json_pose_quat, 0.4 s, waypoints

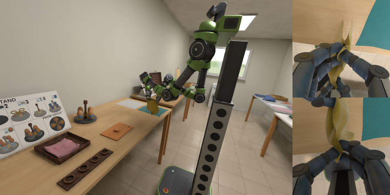R 415 -80 1015, 23 0 -97, -5 -100 -2, 0, tips 0 -11 146, 12 3 147, -12 2 147. L 503 -81 1011, -22 0 -98, 3 -100 -1, 0, tips 0 5 145, 12 -6 147, -12 -4 148. Base. Camera 20 1167 1381, 37 -89 -26, -91 -41 11
{"right": {"position": [0.415, -0.080, 1.015], "rotation": [0.004, -0.993, 0.027, -0.114], "gripper": 0.000, "thumb": [0.000, -0.011, 0.146], "index": [0.012, 0.003, 0.147], "middle": [-0.012, 0.002, 0.147]}, "left": {"position": [0.503, -0.081, 1.011], "rotation": [0.003, -0.994, -0.015, 0.111], "gripper": 0.000, "thumb": [0.000, 0.005, 0.145], "index": [0.012, -0.006, 0.147], "middle": [-0.012, -0.004, 0.148]}, "base": [0.000, 0.000, 0.000]}

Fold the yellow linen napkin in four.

{"right": {"position": [0.415, -0.079, 1.015], "rotation": [0.004, -0.993, 0.027, -0.113], "thumb": [0.000, 0.001, 0.140], "index": [0.012, -0.008, 0.142], "middle": [-0.012, -0.008, 0.143]}, "left": {"position": [0.504, -0.080, 1.010], "rotation": [0.002, -0.994, -0.015, 0.112], "thumb": [0.000, -0.006, 0.140], "index": [0.012, 0.004, 0.143], "middle": [-0.012, 0.007, 0.142]}, "base": [-0.007, -0.017, 0.000]}
